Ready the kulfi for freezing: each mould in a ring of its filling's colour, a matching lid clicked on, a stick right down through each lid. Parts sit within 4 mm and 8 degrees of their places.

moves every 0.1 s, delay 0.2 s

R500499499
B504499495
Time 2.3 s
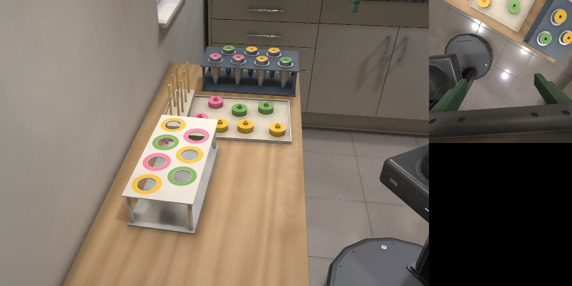C537 R586599540500600500458500591110e648536471

R501500499 B514496481
B526492463
B537488449
B542486441
B543486440
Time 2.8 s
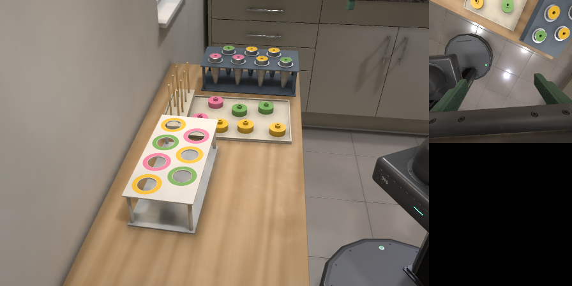C537 R582599548500600500469500595110e637536472

B538488446
B529491458
B517494475
hold
hold
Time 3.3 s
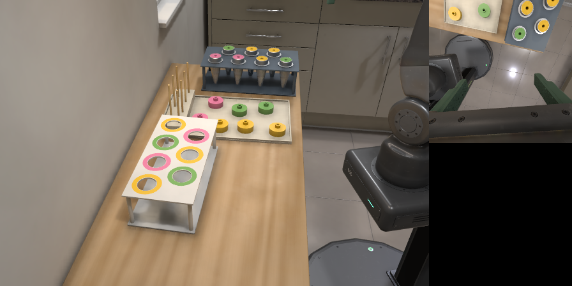C537 R578600559500600500484500599110e619536476

hold
hold
hold
hold
hold
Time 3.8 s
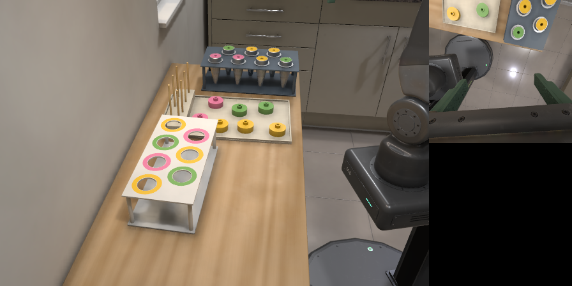C537 R579599559500600500484500599110e619536476

R497507501500500500460
R493516503500501500460
R488530507500504500460
R483540511500507500500
R481546512500509500500
R481548512501510500465
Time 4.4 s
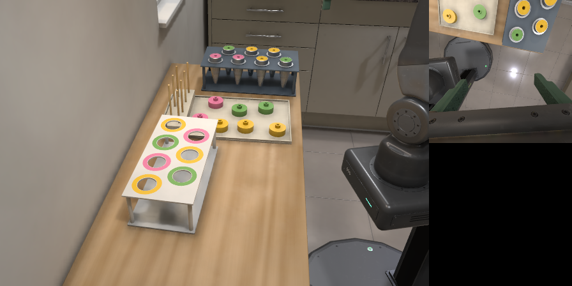C537 R575609562500600499488501599104e615537482

R481548512501510501500
R480547512500510501500
R481546512500509500500
R482543511501508500500
R487532508501505501500
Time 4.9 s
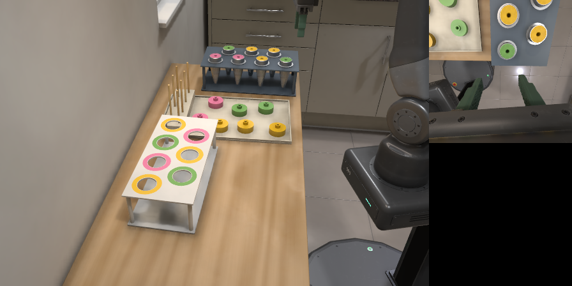C537 R563639571500600499509501600058e602542496

R492520504
R497509502
hold
hold
hold
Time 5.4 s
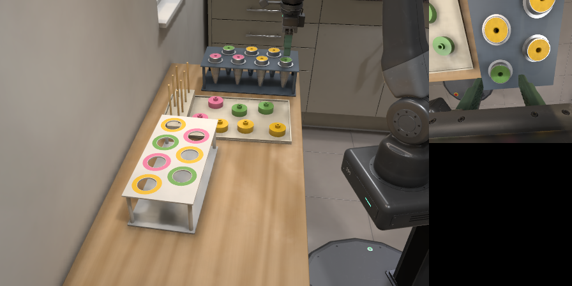C537 R559649574500600500513500599058e597545502

hold
hold
R501499498
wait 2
R500499499
hold
R500501499
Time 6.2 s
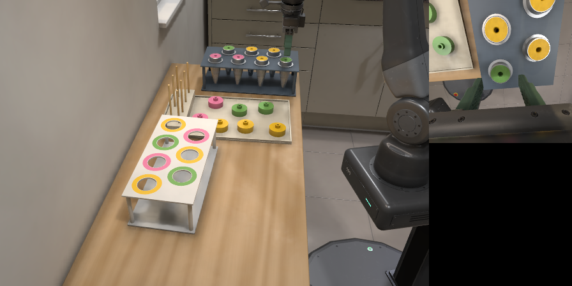C537 R559649574500600500513500599058e597545502

R501508499
R500515499
R500519499
R500520498
R501516499
R501509499
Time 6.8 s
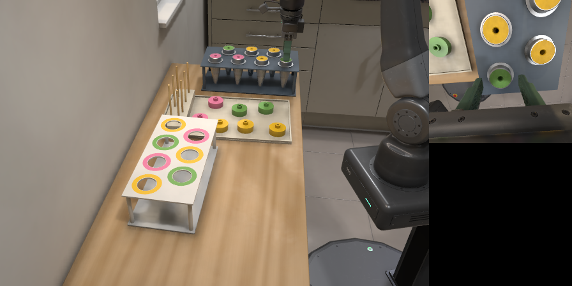C537 R559656574500600500513500599058e595547505

R501503499500501500500
hold
hold
R500500499500500500460
R500500499500500500460
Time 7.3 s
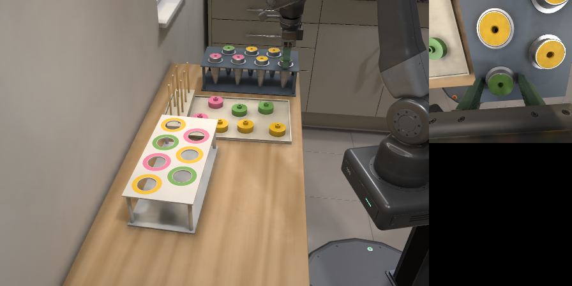C537 R559660574500600500514500599058e594548506

R500499499500500500460
hold
R501499499500500500460
R501500499500500500490
R501500499500500500490
R501500499500500500490
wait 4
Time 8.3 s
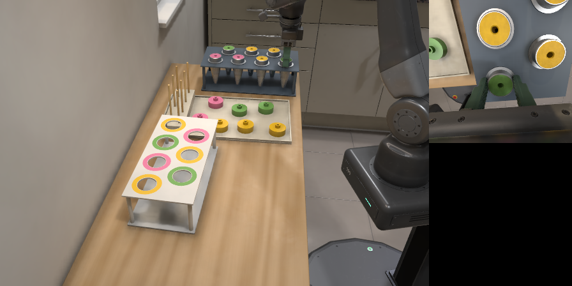C537 R559660574500600500514500599041e594548506

hold
R500491499
R500480499
R500464499
R500452499
R499447495
R495449489
R489462477
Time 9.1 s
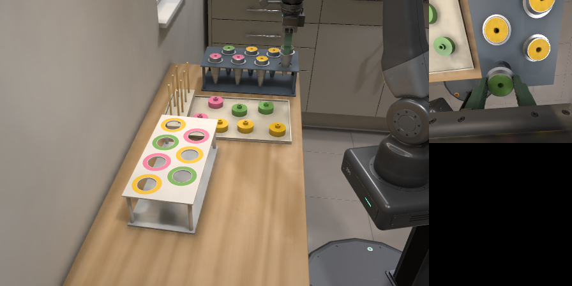C537 R559643573500600500514500599041e600543499

R484477466
R479490457
R477498452
R476501450
R476500450
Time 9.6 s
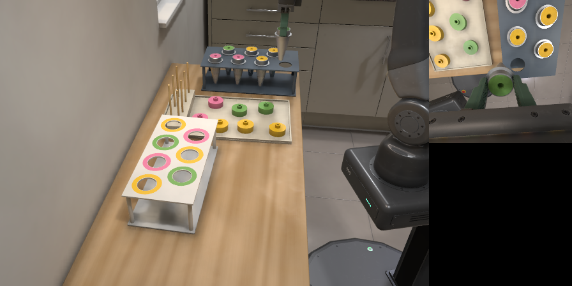C537 R550628557500600500514500599041e603539486

R476501450
R476501450
R476501449
R476501449
R476501450
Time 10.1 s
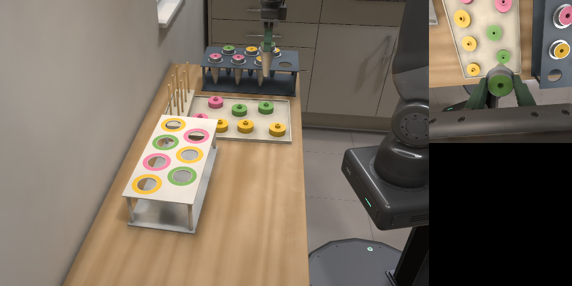C537 R534629528500600500514500599041e604538477

R476501451
R476501450
R476501450
R476501450
R476501451
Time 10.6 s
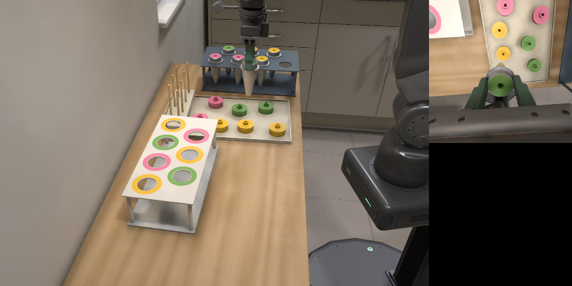C537 R520630503500600500514500599041e600538471

R476501451
R476501450
R476501450
R476501451
R475501451
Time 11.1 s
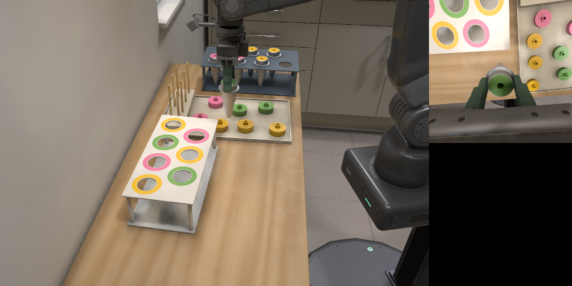C537 R504631474500600500514500599041e591541464

R476501451
R477501451
R477501451
R477501452
R479501455
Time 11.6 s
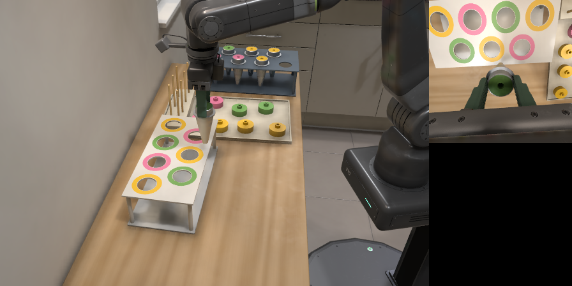C537 R489632447500600500514500599041e578547454

R484500466
R490500479
R496499491
hold
hold
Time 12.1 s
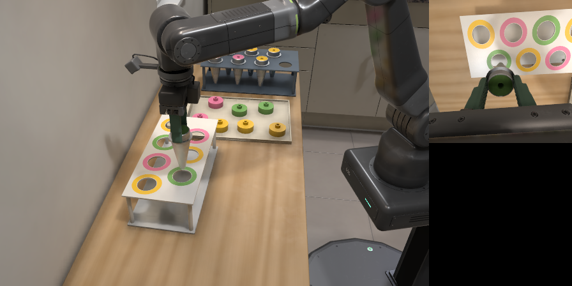C537 R480633432500600500514500599041e570553446

hold
hold
hold
R501499501
R501499502
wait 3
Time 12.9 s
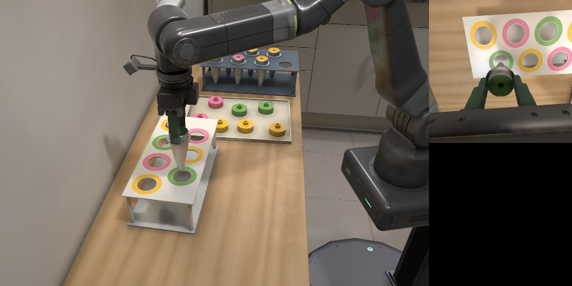C537 R480633432500600500514500599041e570553446

R502510501
R502523501
R501536501
R501543500
R501542500
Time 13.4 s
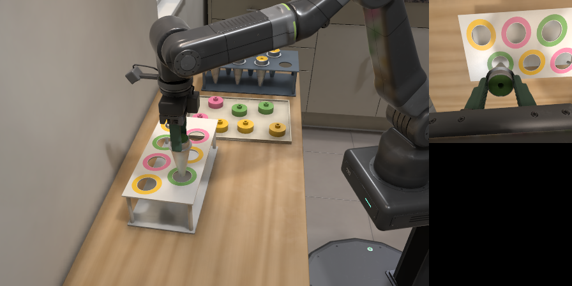C537 R480643432500600500514500599041e568555446

R501536501
R501524501
R501512501500500500517
R501503500
R501500500
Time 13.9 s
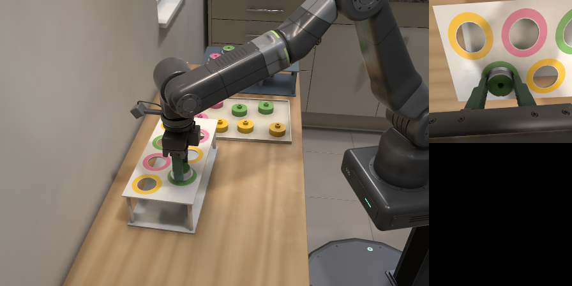C537 R480660432500600500514500599041e562559444

hold
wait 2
R501491501
R501484503
R502482514
R504484528
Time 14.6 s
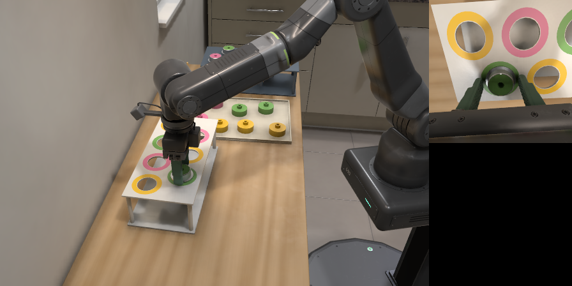C537 R480657432500600500514500599058e564558444

R504490541
R505496549
R505500553
R505499554
R506499553
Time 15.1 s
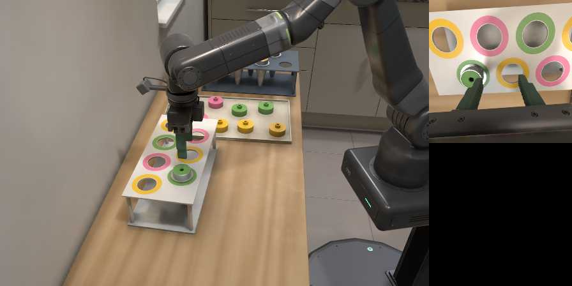C537 R483652455500600499514501599058e567553455

R506499553
R505499553
R505499552
R505499552
R505499552
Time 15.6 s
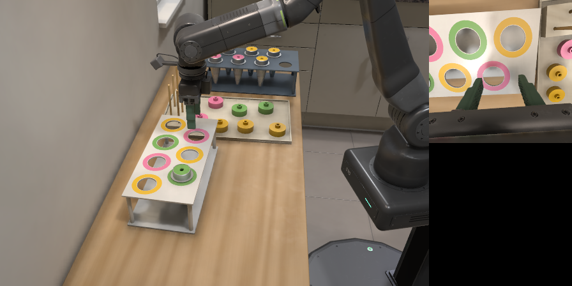C537 R487652481500600499514501599058e568552467

R506499553
R506499553
R505499552
R505499551
R505499552
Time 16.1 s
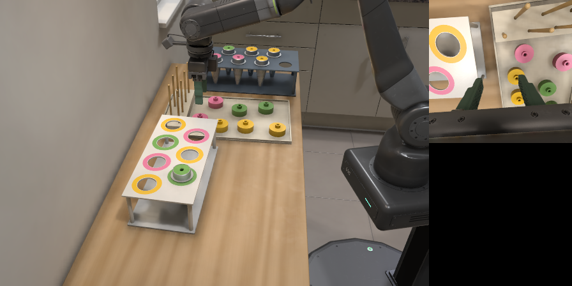C537 R491652513500600499514501599058e568553480

R506499552
R506499552
R506499552
R505499552
R505499551501499500500
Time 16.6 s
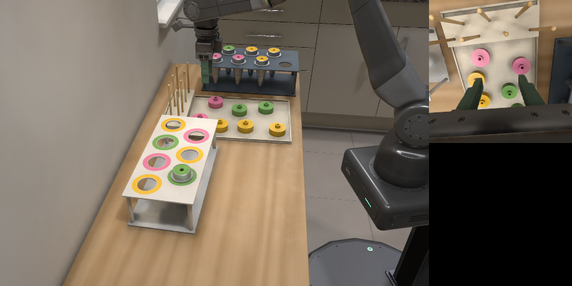C537 R495652539500600499514501599058e565558494

R505499551
R506499551
R505499550
R505498547
R504499535
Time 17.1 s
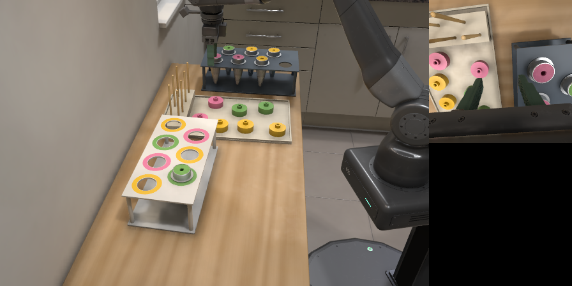C537 R498652568500600500513500599058e562567509

R503499522
R502498509
R502499502
hold
R501499499
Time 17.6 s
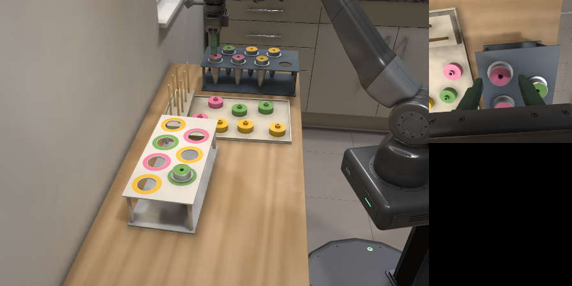C537 R500652582500600500513500599058e561572516

hold
hold
R501499498
hold
R501498498
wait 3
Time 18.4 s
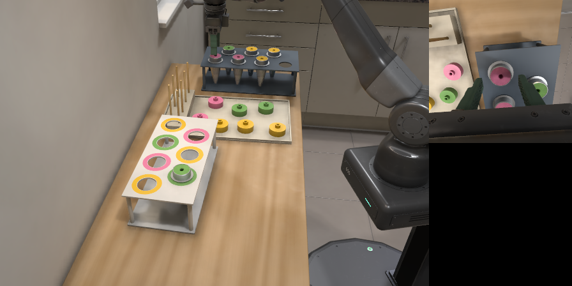C537 R500652582500600500513500599058e561571515

R501506499
R501512500
R501515500
R501515500
R502511499
R502506499
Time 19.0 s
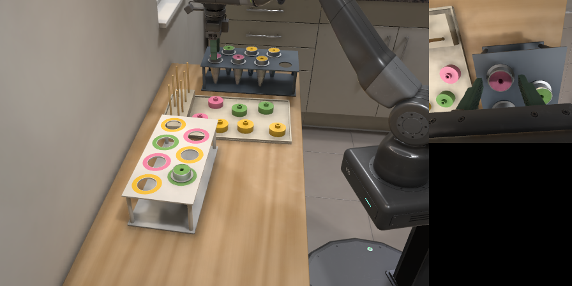C537 R500658582500600500513500599058e560573516

R501502499
R501500499
hold
R501499499500500500460
R501499499500500500460
R501499499500500500460
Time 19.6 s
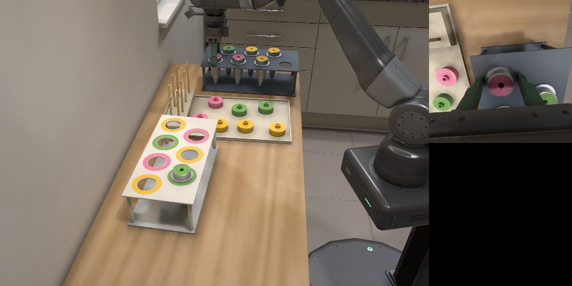C537 R500660582500600500513500599058e560574516

hold
R501499499500500501460
R501499500500500501490
R501499500500500500490
R501499499500500500490
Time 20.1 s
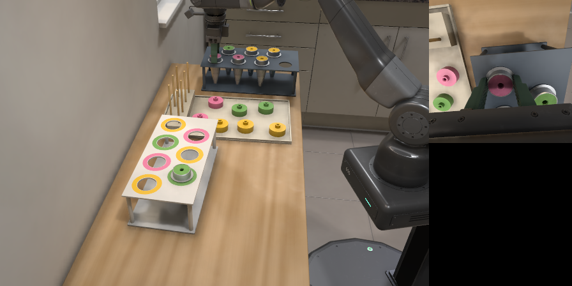C537 R500660582500600500513500599041e560573516

hold
hold
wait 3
R502491499
R502481500
R501466500
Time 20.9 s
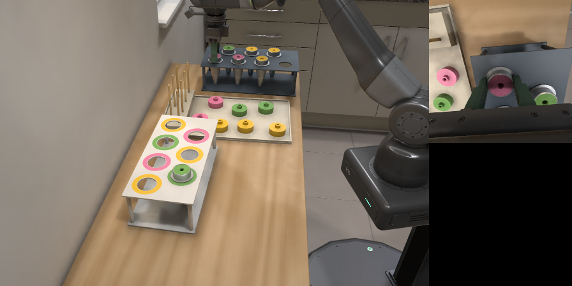C537 R500659582500600500513500599041e560573516

R501454499
R500448495
R499451489
R497462478
R494475466
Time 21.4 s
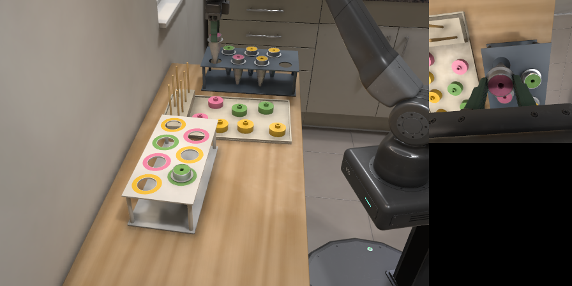C537 R500636580500600500513500599041e563568513

R492486456
R491494450
R491499448
R491500448
R490500448
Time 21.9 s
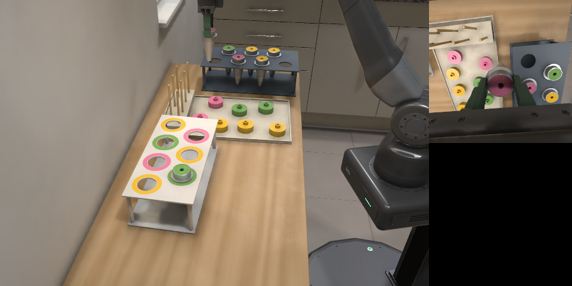C537 R494629557500600500513500599041e566559499

R490500448
R491501448
R491500449
R491500448
R490501448
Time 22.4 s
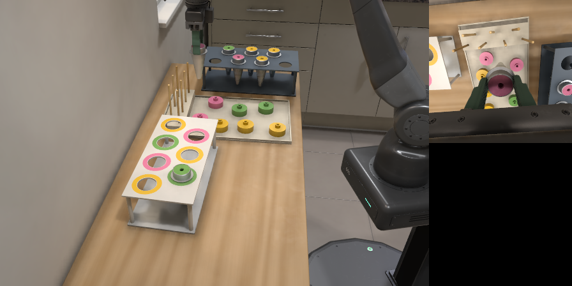C537 R486630526500600500513500599041e567554485

R490500448
R491501448
R491501448
R491500448
R490500449
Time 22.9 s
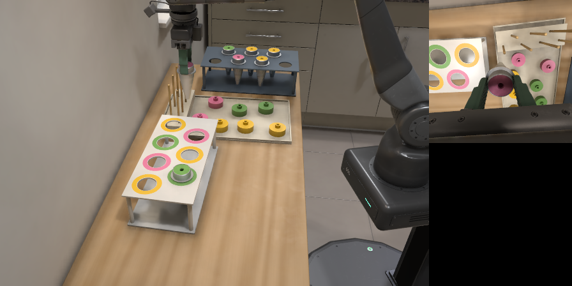C537 R478631497500600500513500599041e566553473

R490501449
R491501449
R491501448
R490501448
R490501449
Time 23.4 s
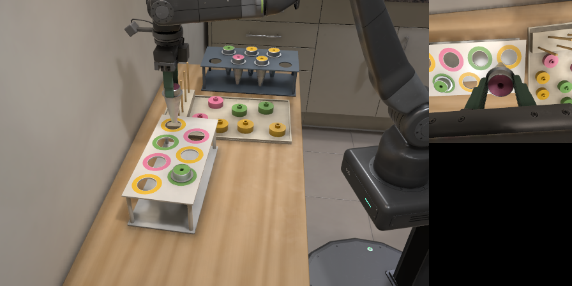C537 R472632472500600500513500599041e563556462

R491500451
R492501454
R494500465
R496500478
R499499491
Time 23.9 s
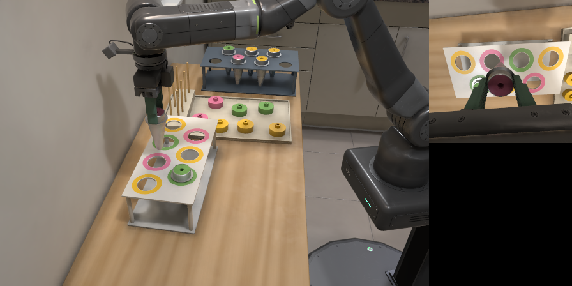C537 R465633447500600500513500599041e557561451

R501499498
hold
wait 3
R501499502
hold
hold
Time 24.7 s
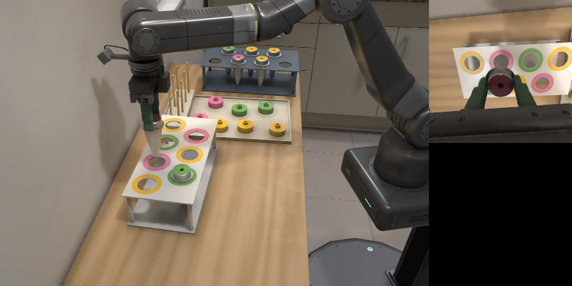C537 R465633444500600500513500599041e557562450

R501499501
hold
hold
R501511500
R501524500
R501535500
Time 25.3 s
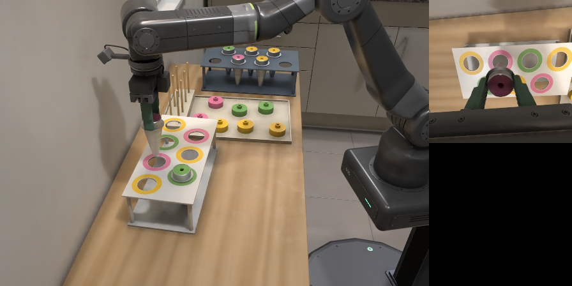C537 R465635445500600500513500599041e556562450

R501542501
R501542501
R501536500
R501523500
R502512500500500500517
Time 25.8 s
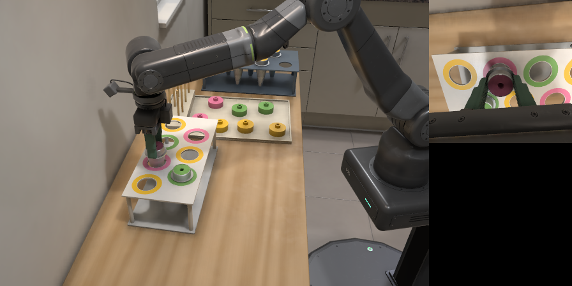C537 R465658445500600500513500599041e552566449

R501504501
R501500500
hold
hold
hold
